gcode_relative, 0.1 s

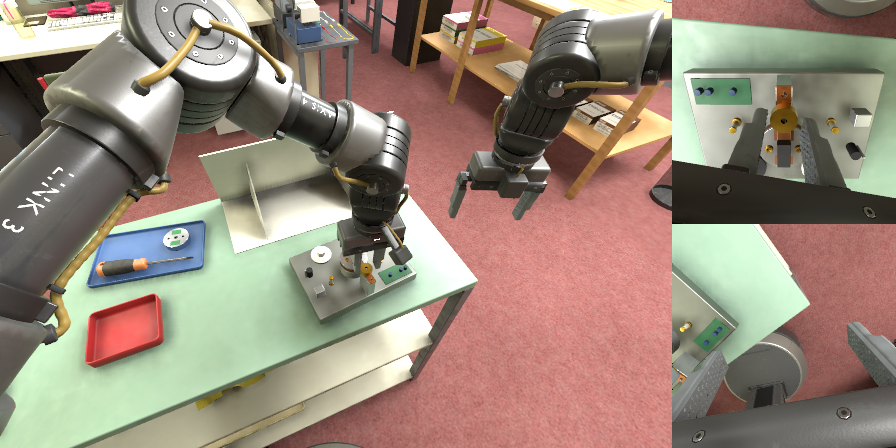R 555 -263 203, 0 0 -100, 0 -100 0, 110. L 494 -46 109, 0 0 -100, -28 96 0, 31. Base. Camera 128 2 648, 65 2 -76, 3 -100 0

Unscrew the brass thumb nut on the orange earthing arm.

T2 G91 G1 X0.2 Y-0.2 Z-2.4 A0.0 B0.1 C0.2 S30.9
